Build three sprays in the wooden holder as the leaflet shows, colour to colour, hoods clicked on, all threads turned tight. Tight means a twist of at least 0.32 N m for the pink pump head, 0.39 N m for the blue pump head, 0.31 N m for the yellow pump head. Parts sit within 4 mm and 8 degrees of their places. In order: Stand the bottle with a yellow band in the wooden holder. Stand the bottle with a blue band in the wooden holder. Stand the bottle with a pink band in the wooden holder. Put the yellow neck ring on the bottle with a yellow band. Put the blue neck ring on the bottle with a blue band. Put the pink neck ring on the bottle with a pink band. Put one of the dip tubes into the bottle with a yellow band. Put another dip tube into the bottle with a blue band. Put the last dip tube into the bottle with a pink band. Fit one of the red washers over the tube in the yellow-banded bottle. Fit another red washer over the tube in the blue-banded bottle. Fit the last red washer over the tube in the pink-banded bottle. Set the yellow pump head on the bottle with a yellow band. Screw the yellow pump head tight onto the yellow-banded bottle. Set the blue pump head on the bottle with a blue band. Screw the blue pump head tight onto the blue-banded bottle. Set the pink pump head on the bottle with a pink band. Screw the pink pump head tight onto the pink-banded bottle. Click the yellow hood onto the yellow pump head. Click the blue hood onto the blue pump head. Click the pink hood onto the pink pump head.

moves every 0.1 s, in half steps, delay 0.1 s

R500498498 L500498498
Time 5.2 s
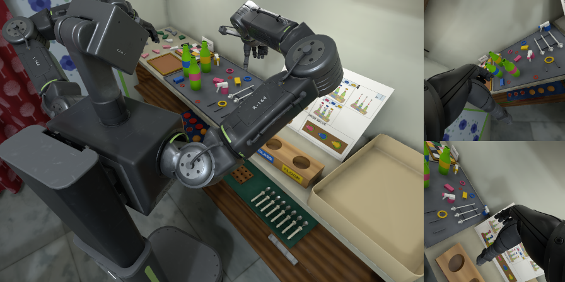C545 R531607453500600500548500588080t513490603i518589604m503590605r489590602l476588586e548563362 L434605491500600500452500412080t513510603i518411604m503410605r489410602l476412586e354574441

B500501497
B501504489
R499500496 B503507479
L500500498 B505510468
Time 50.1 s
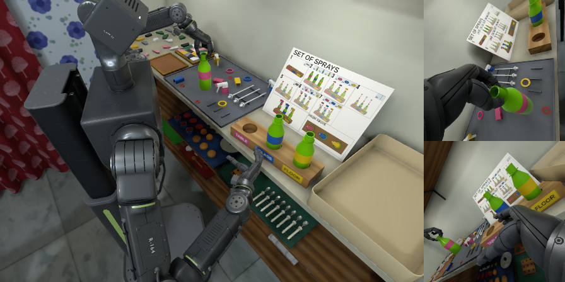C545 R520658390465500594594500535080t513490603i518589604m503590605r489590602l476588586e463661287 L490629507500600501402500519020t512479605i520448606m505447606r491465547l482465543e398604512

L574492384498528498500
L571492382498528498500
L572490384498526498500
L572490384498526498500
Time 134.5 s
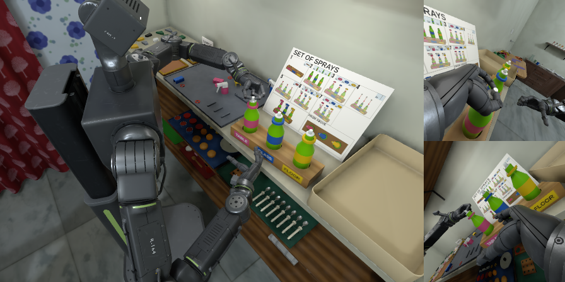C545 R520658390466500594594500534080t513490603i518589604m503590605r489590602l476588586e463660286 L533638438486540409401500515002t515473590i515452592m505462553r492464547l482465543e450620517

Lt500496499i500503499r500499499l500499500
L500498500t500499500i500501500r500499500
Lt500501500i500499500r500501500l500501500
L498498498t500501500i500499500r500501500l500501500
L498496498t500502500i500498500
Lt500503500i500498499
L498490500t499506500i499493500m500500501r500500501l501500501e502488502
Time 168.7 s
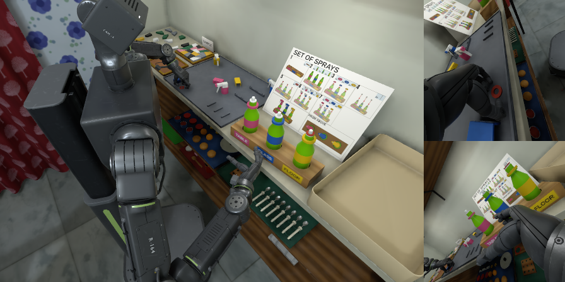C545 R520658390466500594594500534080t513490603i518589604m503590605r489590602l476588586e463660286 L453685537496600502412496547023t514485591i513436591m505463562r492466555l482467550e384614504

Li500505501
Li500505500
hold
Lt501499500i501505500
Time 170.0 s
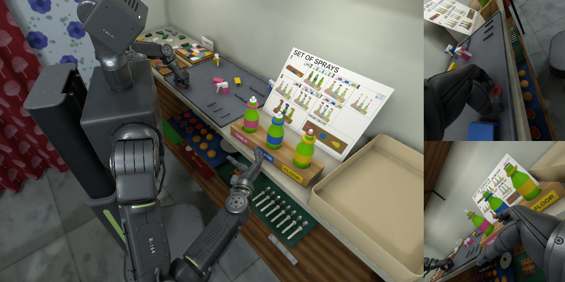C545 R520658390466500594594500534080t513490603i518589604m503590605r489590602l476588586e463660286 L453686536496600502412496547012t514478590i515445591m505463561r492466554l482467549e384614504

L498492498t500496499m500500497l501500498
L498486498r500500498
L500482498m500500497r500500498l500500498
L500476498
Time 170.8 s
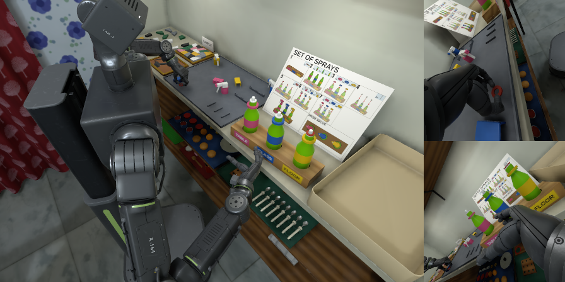C545 R520658390466500594594500534080t513490603i518589604m503590605r489590602l476588586e463660286 L453680536496600502412496547011t514478591i515445592m505463555r492466550l482467545e383612503

hold
hold
hold
Lr500499499l500499500
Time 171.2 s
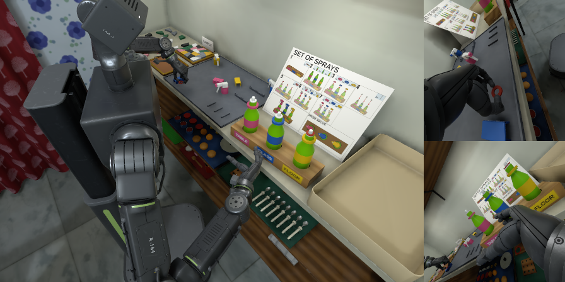C545 R520658390466500594594500534080t513490603i518589604m503590605r489590602l476588586e463660286 L453677536496600502412496547011t514478591i515445592m505463555r491465548l482466544e382612502

hold
L507490495
L524472484
L548460469500498500500
L572454453500496500500e514490512
L592456440500494498500e523492519
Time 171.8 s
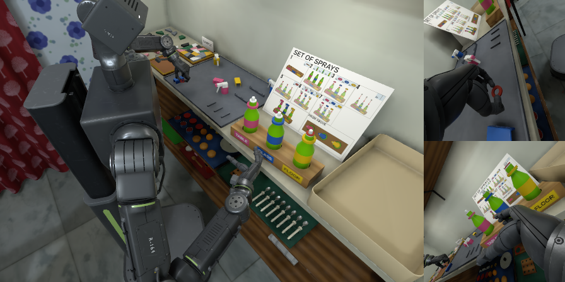C545 R520658390466500594594500534080t513490603i518589604m503590605r489590602l476588586e463660286 L458672533496600502412495547011t514478591i515445592m505463555r491465548l482465544e384610504

L603458432500494498500e536492527
L609462429500494498500e547488533
L610462427500494498500e556488536
L610462427500494498500e566492539
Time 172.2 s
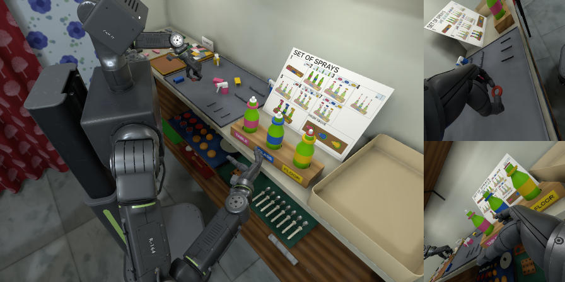C545 R520658390466500594594500534080t513490603i518589604m503590605r489590602l476588586e463660286 L477665522496600502410495543011t514478591i515445592m505463555r491465548l482465544e392608509

L610462427499494496500
L608462427
L610462427499494496500
L611462429500494498500
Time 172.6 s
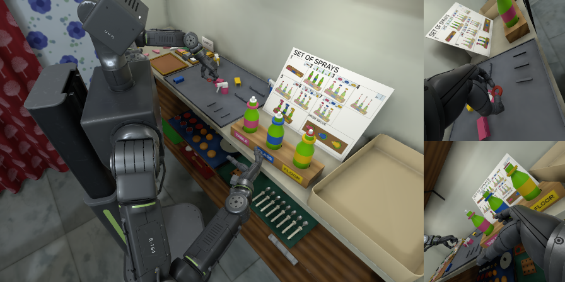C545 R520658390466500594594500534080t513490603i518589604m503590605r489590602l476588586e463660286 L496659509497600502409496541011t514478591i515445592m505463555r491465548l482465544e406607516

L611462429500494498500
L608462427500494498500
L608462427499494496500
L608460425499494496500
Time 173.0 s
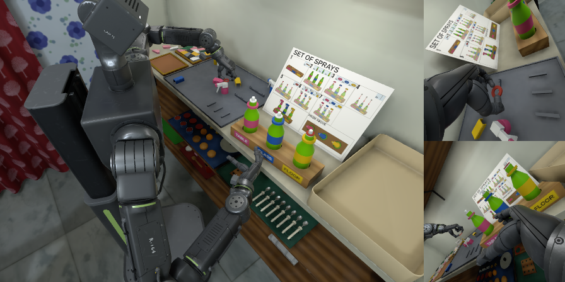C545 R520658390466500594594500534080t513490603i518589604m503590605r489590602l476588586e463660286 L516652497497600502407496537011t514478591i515445592m505463555r491465548l482465544e426607520

L606460422500494498500e620484494
L599460417502494498500e619480486
L592460410502494498500e614474479
L582462401502494498500e611478471
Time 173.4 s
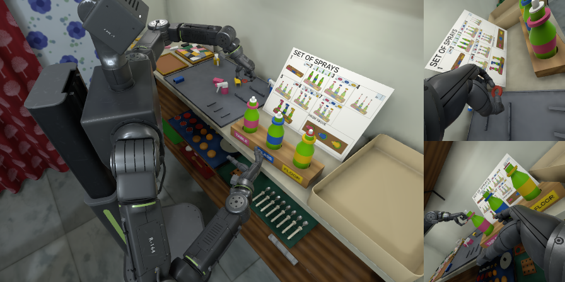C545 R520658390466500594594500534080t513490603i518589604m503590605r489590602l476588586e463660286 L535646483497600501406497534011t514478591i515445592m505463555r491465548l482465544e448604518

L573460392499494496500
L560462386499492496500
L547462380
L534462374502494498500i500504498
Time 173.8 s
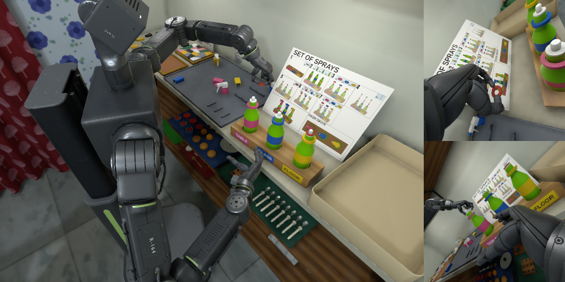C545 R520658390466500594594500534080t513490603i518589604m503590605r489590602l476588586e463660286 L548639464498600501405498530011t514478591i515445592m505463555r491465548l482465544e466600511

L523464369500494498500t501496498e585468443
L513468369500494498500
L507468368500494498500t500497499i500503499
L505472372500494498500i500503500
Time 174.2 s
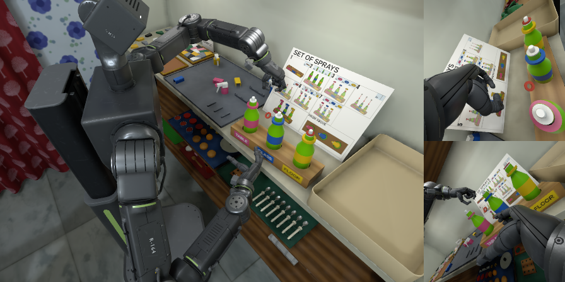C545 R520658390466500594594500534080t513490603i518589604m503590605r489590602l476588586e463660286 L552633441499600502404499526006t515474589i515449590m505463555r491465548l482465544e481594501

L504482378500494498500t500498502i500503502m500500508r500501507l500502506
L503498398t500498502i500503502e555484433
L502518429t500497501i500504501m500500506r500501506
L500522462t500496500i501505500
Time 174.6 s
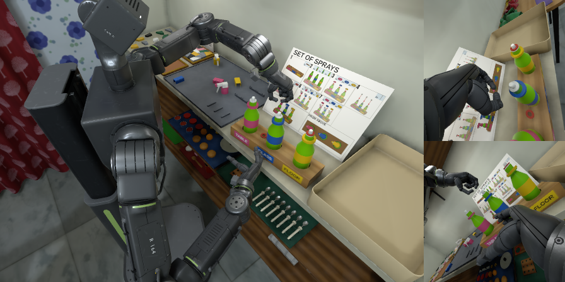C545 R521658390466500594594500534080t513490603i518589604m503590605r489590602l476588586e463660286 L554631420499600502403499523001t515472591i515452592m505463561r492466554l482467549e491591489

Lt500496499i501505499
Lt500496500
L496500501t500496500
Lt500496500i500501500
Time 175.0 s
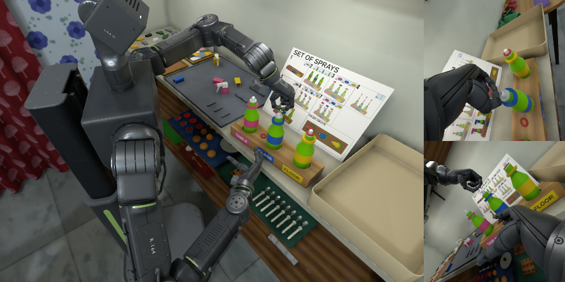C545 R520658390466500594594500534080t513490603i518589604m503590605r489590602l476588586e463660286 L554634417500600502403499523000t515467591i516457592m505463562r492466555l482467550e493592488

Lt500496500
L490498512502488500500t499501500i499497500e496486501
L479496525504472501500t499510501i498488500e488466504
L469494535504460501500t499516499i497481499e482446503
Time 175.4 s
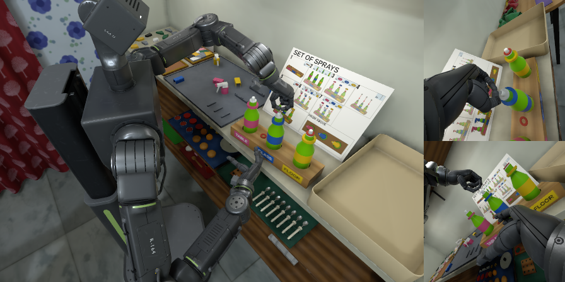C545 R521658390466500594594500534080t513490603i518589604m503590605r489590602l476588586e463660286 L553634419499600503401499517000t514468591i515453592m505463562r492466555l482467550e492590488

L465494540506456501500t500517500i498483499e479434497
L467498537507454503500t500512499e480430489
L471504535507454503500e485430478
L476518528507452503500e493436465
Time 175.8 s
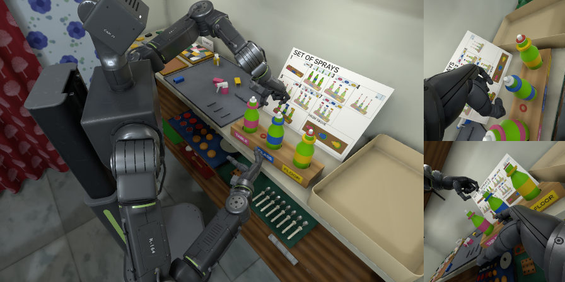C545 R520658390466500594594500534080t513490603i518589604m503590605r489590602l476588586e463660286 L547634425497600505401498489023t514485591i513436591m505463562r492466555l482467550e488578487

L481534521507452503500e503446453
L488552514507452505500e515458439
L495564507507454505500e526468427
L498576502505464503500e528478427
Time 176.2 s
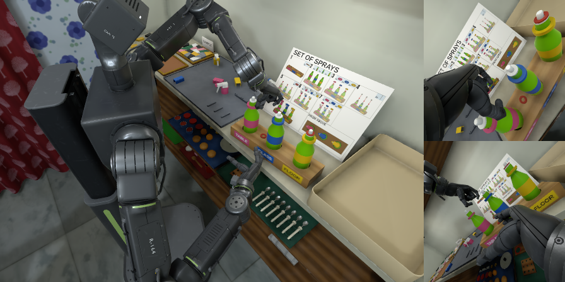C545 R520658390466500594594500534080t513490603i518589604m503590605r489590602l476588586e463660286 L545642428493599507408496461024t514486591i513436591m505463562r492466555l482467550e490570477

L498582500502478502500e529496439
L496588503502490502500e530520459
L496590503e534546481
L498580502e529554494
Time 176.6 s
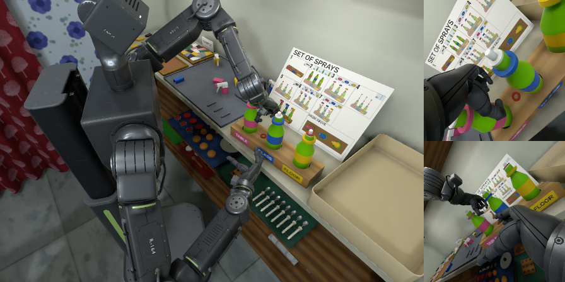C545 R520658390466500594594500534080t513490603i518589604m503590605r489590602l476588586e463660286 L545657428490599508413495452024t514486591i513436591m505463562r492466555l482467550e495572469

L498566502
L496542501
hold
hold
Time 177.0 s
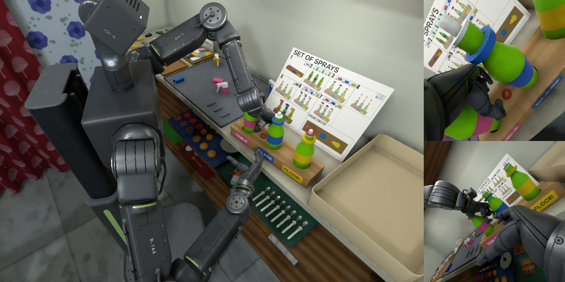C545 R521658390466500594594500534080t513490603i518589604m503590605r489590602l476588586e463660286 L545666428490599508413495452024t514486591i513436591m505463562r492466555l482467550e498578469

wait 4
L498500502
L497500505
hold
hold
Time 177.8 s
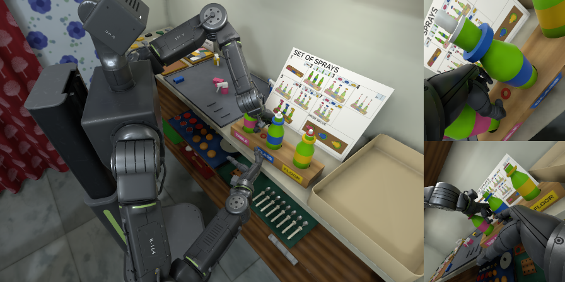C545 R520658390466500594594500534080t513490603i518589604m503590605r489590602l476588586e463660286 L544667428491599508413496452024t514486591i513436591m505463562r492466555l482467550e498578469

hold
L498512500
L500528500
L500538500e512536502
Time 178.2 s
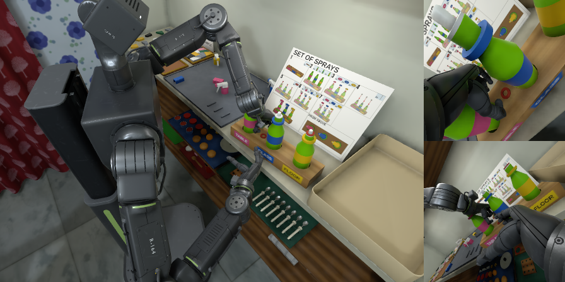C545 R520658390466500594594500534080t513490603i518589604m503590605r489590602l476588586e463660286 L544669428490599508413496452024t514486591i513436591m505463562r492466555l482467550e499580469

L500538500e512544510
L498528502e508538513
L498520502500500498500e505524507
hold
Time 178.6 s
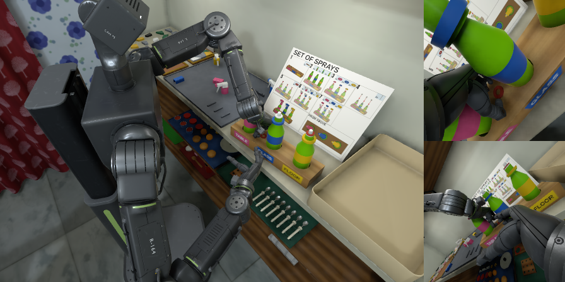C545 R521658390466500594594500534080t513490603i518589604m503590605r489590602l476588586e463660286 L545674429491599508413496452024t514486591i513436591m505463562r492466555l482467550e501586470

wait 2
Li500500501
hold
Lt500495500i500504501
Li500505501
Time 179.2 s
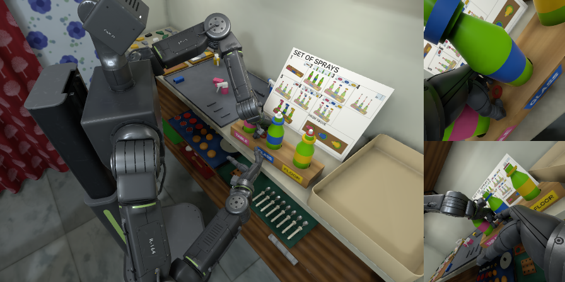C545 R520658390466500594594500534080t513490603i518589604m503590605r489590602l476588586e463660286 L545675428491599508413496452023t514485591i513436591m505463562r492466555l482467550e501586470

hold
L496502501i500505500
Li500505500
Lt501498500i501505500
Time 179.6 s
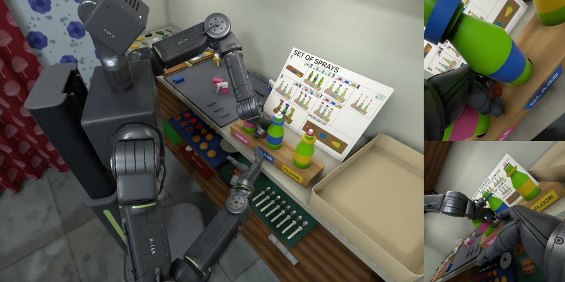C545 R520658390466500594594500534080t513490603i518589604m503590605r489590602l476588586e463660286 L545675428491599508413496452015t514481591i514442591m505463562r492466555l482467550e501587470

Lt501497500i501505500
Lt501496500i501505501
Lt500496500i500504501
Lt500499499i500501499
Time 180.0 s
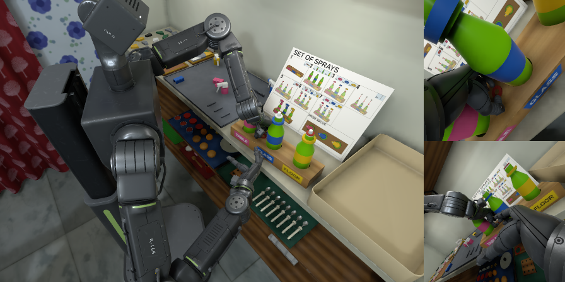C545 R520658390466500594594500534080t513490603i518589604m503590605r489590602l476588586e463660286 L545675428491599508413496452011t514479591i515446592m505463562r492466555l482467550e501586470

Lt500497498i501504498m500500498r500500498l501500498
Lm500500497
L498498502t500495498i501505498r500500497
L498494502m500500497l501500498
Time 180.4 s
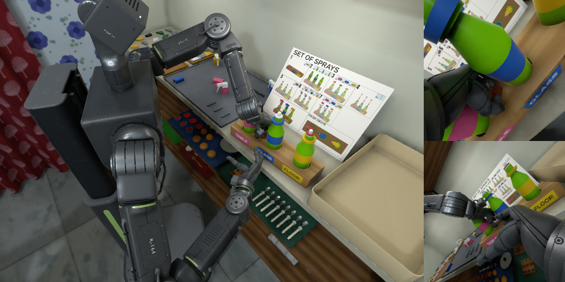C545 R520658390466500594594500534080t513490603i518589604m503590605r489590602l476588586e463660286 L545675428491599508413496452011t515478591i515446591m505463560r492466553l482467548e501587470

L498488502r500500498
L498480500m500500497r500500498l500500498
L498476500
L498472500m500500497r500500498l500499498
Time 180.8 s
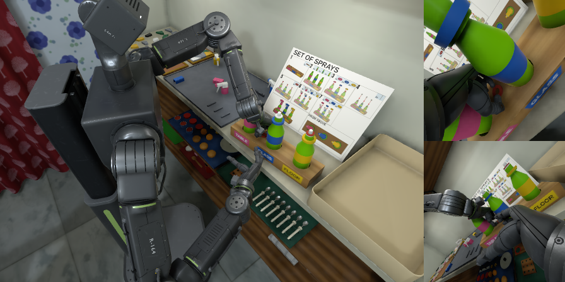C545 R520658390466500594594500534080t513490603i518589604m503590605r489590602l476588586e463660286 L545672428491599508413496452010t515478591i515446591m505463556r492466551l482467546e500585470

L498470502
L498468502
L498474500m500499499r500499499l500499499
L498482500
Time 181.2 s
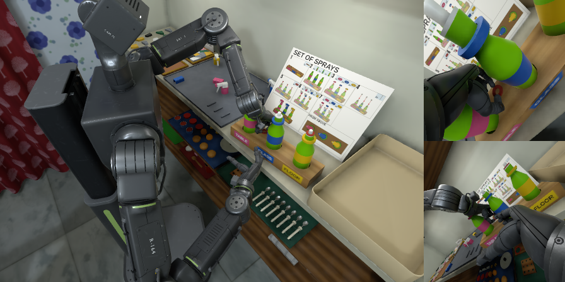C545 R520658390466500594594500534080t513490603i518589604m503590605r489590602l476588586e463660286 L545667428491599508413496452011t515478591i515446591m505463554r492466550l482466544e499582472

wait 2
Lr500499499
hold
L498490500
L498474500
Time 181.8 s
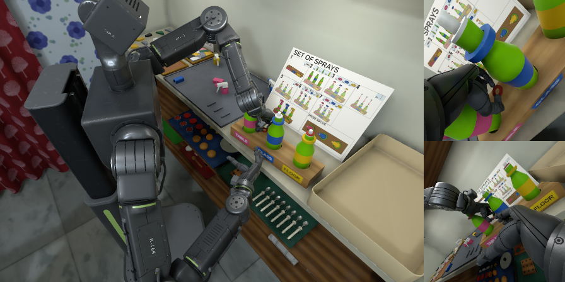C545 R520658390466500594594500534080t513490603i518589604m503590605r489590602l476588586e463660286 L545666428491599508413496452011t515478591i515446591m505462554r492465548l482465544e498582472

L498452502e485460496
L498432502e476438489
L496418501e471434492
L496410501e467438497
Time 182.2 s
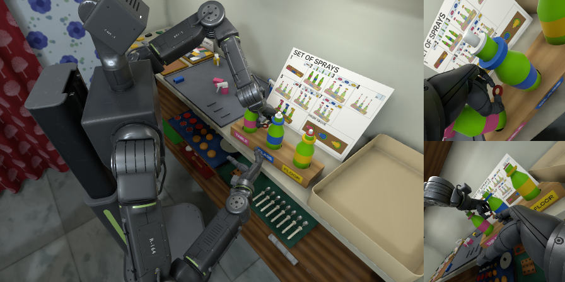C545 R520658390466500594594500534080t513490603i518589604m503590605r489590602l476588586e463660286 L545658429491599508412496452011t515478591i515446591m505462554r492465548l482465544e495573471

L498408502e463434493
L498408502e462436491
L503410493500500498500e468448489
L510416482e474454474
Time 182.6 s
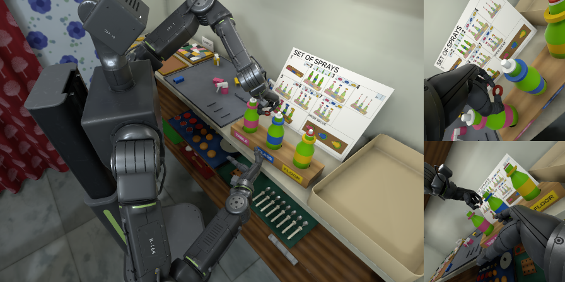C545 R520658390466500594594500534080t513490603i518589604m503590605r489590602l476588586e463660286 L545641429491599508413496452011t515478591i515446591m505462554r492465548l482465544e488562470

L523436466e491466453
L535462450e511486440
L537488448
L528512459
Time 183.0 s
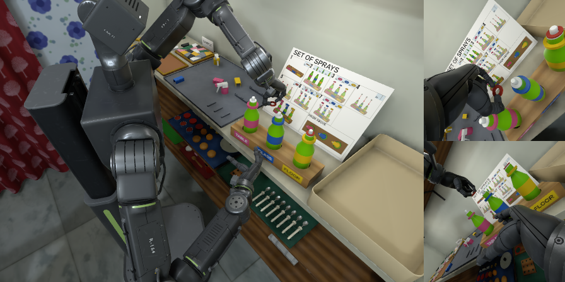C545 R520658390466500594594500534080t513490603i518589604m503590605r489590602l476588586e463660286 L549631422492599508413496452011t515478591i515446591m505462554r492465548l482465544e488558461

L517518477
L505514491
hold
hold
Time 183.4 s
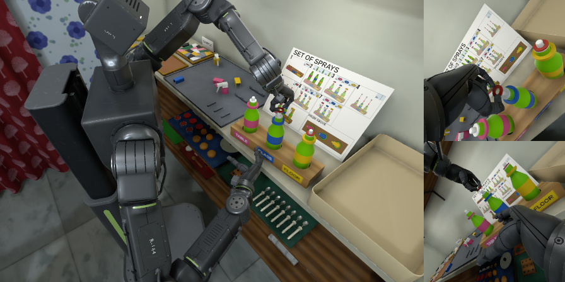C545 R521658390466500594594500534080t513490603i518589604m503590605r489590602l476588586e463660286 L553634418492599508413496452011t515478591i515446591m505462554r492465548l482465544e491560458

hold
hold
L498500502501500496500
L498504502
L496512503501500496500
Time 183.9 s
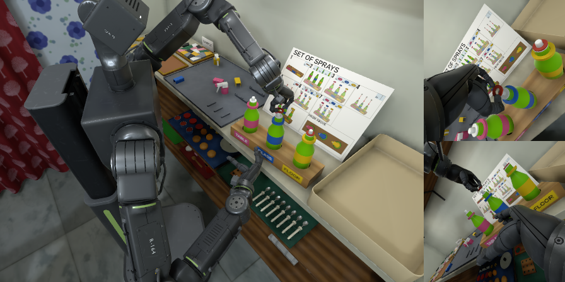C545 R521658390466500594594500534080t513490603i518589604m503590605r489590602l476588586e463660286 L553634418493599508412498452011t515478591i515446591m505462554r492465548l482465544e491560458

L496520503
L496526503
L498526502
hold
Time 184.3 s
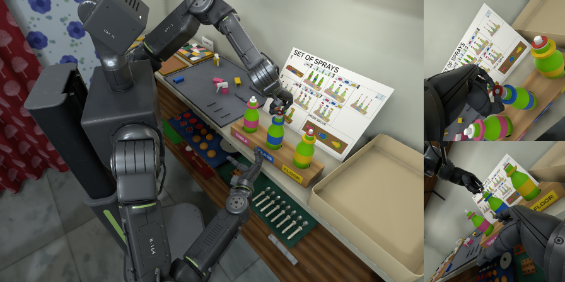C545 R520658390466500594594500534080t513490603i518589604m503590605r489590602l476588586e463660286 L553638418494599509412499452011t515478591i515446591m505462554r492465548l482465544e492562458

L498508500
hold
hold
hold
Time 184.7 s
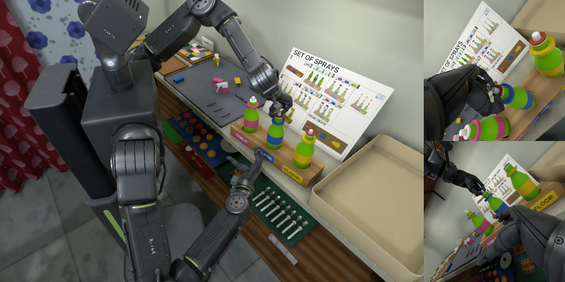C545 R520658390466500594594500534080t513490603i518589604m503590605r489590602l476588586e463660286 L553639418494599509412499452011t515477591i515446591m505462554r492465548l482465544e493562457

L498500502t499498499i500505499
Lt500499500i500502500
L498498502t500501500i500499500
Lt500502500i500498500
L496492503t500503500i500497500
L496484503t499506500i499493500m500501503r500501502l500501502
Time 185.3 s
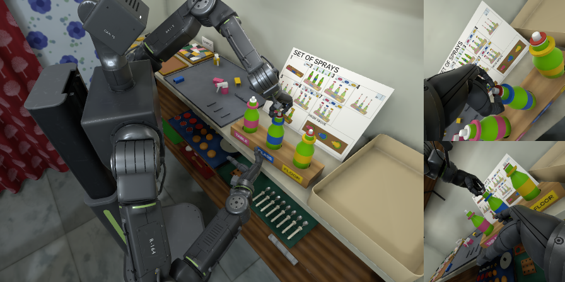C545 R521658390466500594594500534080t513490603i518589604m503590605r489590602l476588586e463660286 L553639418494599509412499452013t514479591i515444592m505462554r492465548l482465544e493562458

L496472501t499507501i499492500m500501506r500501504l500501503
L498460500t499505500m500501506r500501503e488482500
L498448500m500500505e484478500
L498442502r500500502l500500501e482478503
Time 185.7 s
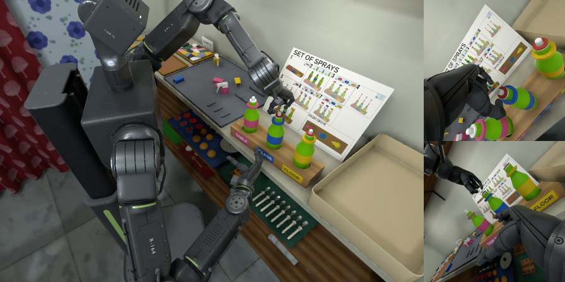C545 R520658390466500594594500534080t513490603i518589604m503590605r489590602l476588586e463660286 L553633418494599509412499452023t513486591i514436592m505464560r492466552l482466547e490559458

L496444503m500500502l500500501e482482505
L496452503l500500501
L496470501r500500503l501501503
L498484500r500500502l500500501
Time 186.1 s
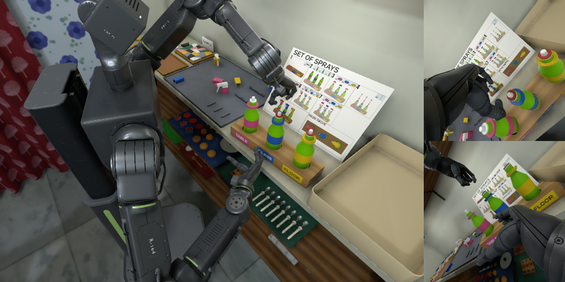C545 R520658390466500594594500534080t513490603i518589604m503590605r489590602l476588586e463660286 L553624418494599509412499452023t513486591i514436592m505464562r492466554l482467548e488556459

Ll500500501
Ll500500501
L496500503
Li500499500
Lt500501503i499497504
Lt500507510i498489511
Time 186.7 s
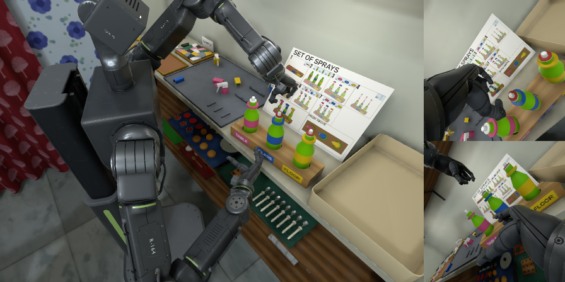C545 R520658390466500594594500534080t513490603i518589604m503590605r489590602l476588586e463660286 L553624418494599509412499452024t513486591i514435592m505464562r492466555l482467550e488556459

Lt501516513i499481512
Lt500520509i500480507
Lt500517502
Lt499510499
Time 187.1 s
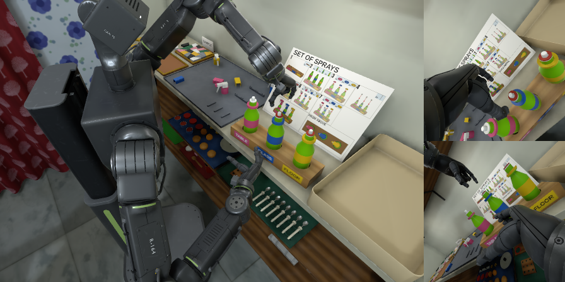C545 R520658390466500594594500534080t513490603i518589604m503590605r489590602l476588586e463660286 L553624418494599509412499452053t514504604i512413604m505464562r492466555l482467550e488556459

hold
hold
hold
B498497500
B491487500
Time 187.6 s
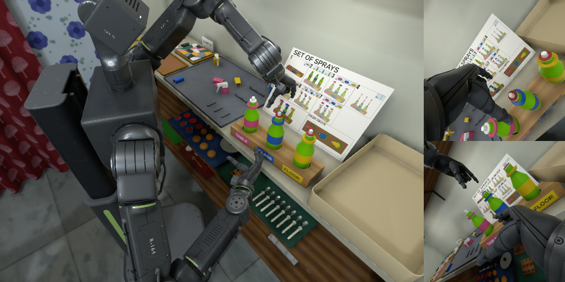C545 R520658390466500594594500534080t513490603i518589604m503590605r489590602l476588586e463660286 L553624418494599509412499452061t513511603i512411604m505464562r492466555l482467550e487556458

B481475500
B473465499
B469458499
B469457499
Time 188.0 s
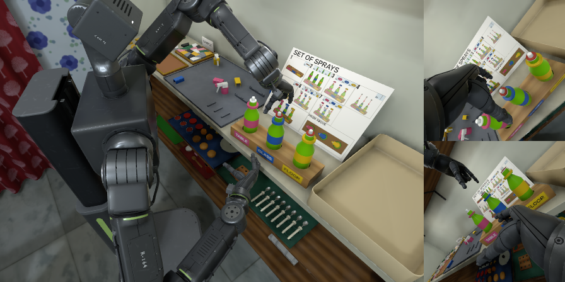C545 R514658376466500594594500534080t513490603i518589604m503590605r489590602l476588586e455660270 L546624404494599508412499452061t513511603i512411604m505464562r492466555l482467550e480556442

B472461499
B478470499
B486482500
hold
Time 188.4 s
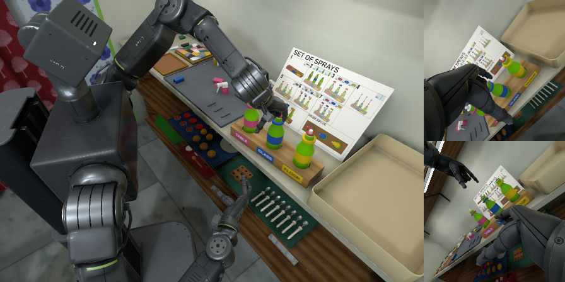C545 R506658357466499594594500534080t513490603i518589604m503590605r489590602l476588586e448660255 L538624385494599509412499452061t513511603i512411604m505464562r492466555l482467550e473556427

hold
hold
hold
hold
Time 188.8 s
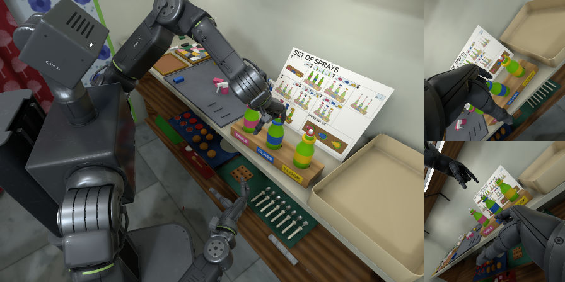C545 R506658359466500594594500534080t513490603i518589604m503590605r489590602l476588586e448660255 L539624387494599508412499452061t513511603i512411604m505464562r492466555l482467550e473556427

hold
hold
hold
hold
